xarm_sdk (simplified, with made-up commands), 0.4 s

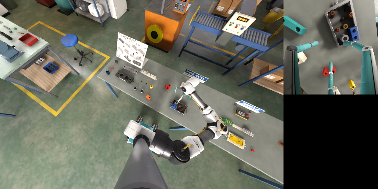R 541 -174 94, -2 0 -100, -56 83 1, 101, tips 0 -57 200, 49 28 200, -49 28 200. Base. Camera 33 18 1065, 32 17 -93, 46 -89 -1
arm.set_servo_cartesian([541.2, -173.9, 94.1, 179.6, -0.9, -146.1])
arm.set_gripper_position(489)
arm.move_thumb(0.0, -57.0, 199.5)
arm.move_index(49.3, 28.4, 199.6)
arm.move_middle(-48.8, 28.2, 199.6)
base.move(0.0, 0.0, 0.0)

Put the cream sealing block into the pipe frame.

arm.set_servo_cartesian([666.9, -182.8, 77.3, 180.1, 0.0, -170.4])
arm.set_gripper_position(491)
arm.move_thumb(0.0, -56.9, 199.5)
arm.move_index(49.0, 28.1, 199.8)
arm.move_middle(-48.6, 28.3, 199.6)
base.move(0.1, 0.0, 0.0)
